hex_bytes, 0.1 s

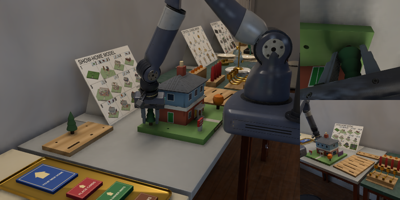R -4 465 1204, 2 95 31, -99 -1 11, 39. Base. Camera 509, 0 30 95, 100 1 0

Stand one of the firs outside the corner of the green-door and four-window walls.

8028068038097FC7FCFFF800800800
